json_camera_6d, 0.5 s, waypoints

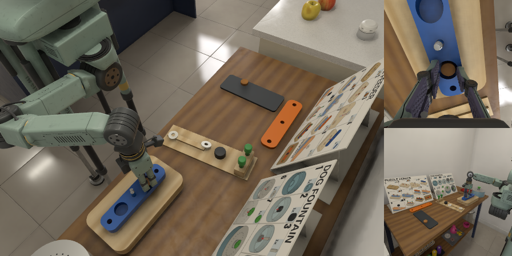R -137 147 856, 8 60 79, -60 -61 52, 32. Base. Camera 1689, -8 -60 -80
{"arm": {"position": [-0.137, 0.147, 0.856], "rotation": [-0.795, 0.519, -0.313, -0.601, -0.605, 0.523], "gripper": 0.032}, "base": [0.000, 0.000, 0.000]}

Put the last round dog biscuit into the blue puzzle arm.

{"arm": {"position": [-0.120, 0.103, 0.840], "rotation": [-0.795, 0.519, -0.313, -0.601, -0.605, 0.523], "gripper": 0.044}, "base": [0.000, 0.000, 0.000]}
